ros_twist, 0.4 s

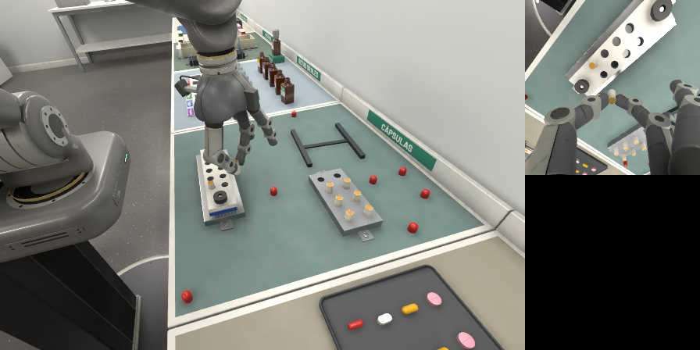R 407 -57 100, 1 -1 -100, 74 68 0, 7, tips 0 -17 175, 30 98 175, 0 13 177, -30 99 175. Base. Camera 361 -472 407, 18 74 -65, 96 -28 -6

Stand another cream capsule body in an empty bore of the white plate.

twist: {linear: {x: -0.067, y: 0.013, z: -0.037}, angular: {x: 0.00, y: 0.00, z: 0.00}}
gripper: {position: 0.000}
thumb: {thumb_x: 0.000, thumb_y: 0.000, thumb_z: 0.000}
index: {index_x: 0.000, index_y: -0.004, index_z: 0.002}
middle: {middle_x: 0.000, middle_y: 0.000, middle_z: 0.000}
ring: {ring_x: 0.000, ring_y: 0.000, ring_z: 0.000}
cmd_vel: {linear: {x: 0.000, y: 0.000}, angular: {z: 0.000}}
